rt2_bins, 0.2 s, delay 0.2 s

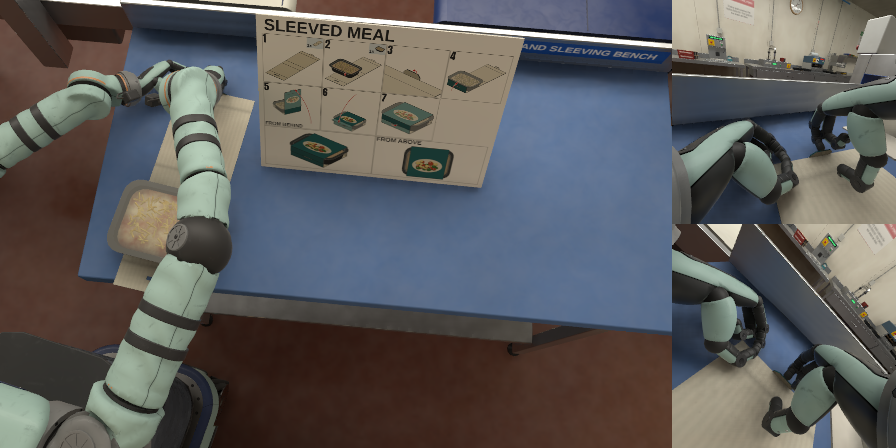R 734 -123 906, -5 0 -100, 100 7 -5, 16, tips 14 18 91, 14 58 92, 5 36 62. L 741 -71 900, 8 -79 -61, -100 -10 0, 0, tips 16 -34 89, 17 -41 91, 5 -38 53. Base. Camera 250 -514 1963, 28 8 -96, 30 -95 1

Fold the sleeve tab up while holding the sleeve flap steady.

0 124 128 127 128 128 128 198 128 128 128 128 128 128 128 128 128 128 128 128 128 128 128 255 128 128 128 128 128 128 128 128 128 128 128 128
